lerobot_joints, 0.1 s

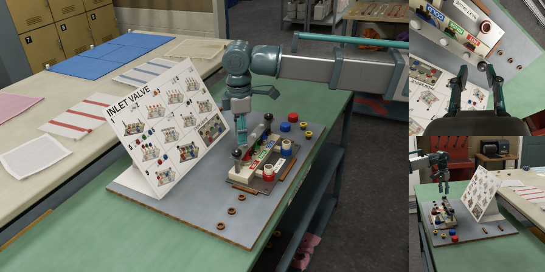R joints -18 97 102 101 0 -96 162, 676 206 170, 0 0 -100, -59 81 0, 39. Torso joints 632. Camera 289 939 709, 48 -69 -54, -85 -52 -9
{"j1.pos": -18.2, "j2.pos": 96.6, "j3.pos": 101.5, "j4.pos": 101.5, "j5.pos": -0.2, "j6.pos": -96.4, "j7.pos": 162.0, "grip.pos": 41, "t1.pos": 631.7}

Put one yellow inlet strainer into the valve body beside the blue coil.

{"j1.pos": -13.2, "j2.pos": 97.2, "j3.pos": 86.1, "j4.pos": 86.1, "j5.pos": -0.1, "j6.pos": -97.0, "j7.pos": 141.9, "grip.pos": 41, "t1.pos": 631.6}
